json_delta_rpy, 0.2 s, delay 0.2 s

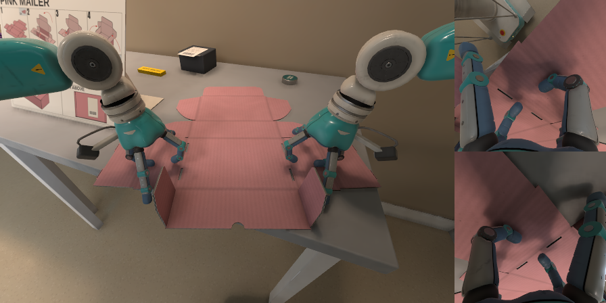R 434 -150 808, 0 23 -97, -3 97 23, 39, tips 0 -26 111, 96 0 109, 0 27 111, -96 0 109. L 421 151 808, 1 -22 -97, -3 97 -23, 39, tips 0 25 111, 93 0 111, 0 -27 111, -93 0 111. Base. Head 2 44. Camera 158 3 1099, 72 3 -69, 4 -100 0

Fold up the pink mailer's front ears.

{"right": {"position": {"x": 7.5, "y": 7.2, "z": -0.5}, "grip": 0.33}, "left": {"position": {"x": 8.0, "y": 7.3, "z": -0.1}, "grip": 0.36}}
